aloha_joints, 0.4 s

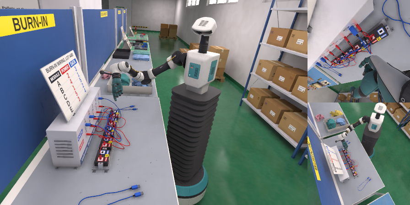R joints 26 45 101 81 -87 142, 550 -306 1090, 56 82 -11, -5 -10 -99, 45, tips 15 6 122, 15 89 124, 6 44 74, -10 40 66, -21 39 59. Torso joints 402. Base. Camera 1276 612 1619, -70 -56 -44, -65 75 8
[0.462, 0.778, 1.760, 1.407, -1.524, 2.470, 0.47, 0.015, 0.006, 0.122, 0.015, 0.089, 0.124, 0.006, 0.044, 0.074, -0.010, 0.040, 0.066, -0.021, 0.039, 0.059, 0.402, 0.000, 0.000, 0.000]

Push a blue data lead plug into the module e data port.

[0.402, 0.934, 1.721, 1.554, -1.518, 1.914, 0.20, 0.017, 0.025, 0.106, 0.017, 0.070, 0.107, 0.006, 0.044, 0.074, -0.010, 0.040, 0.066, -0.021, 0.039, 0.060, 0.402, 0.000, 0.000, 0.000]
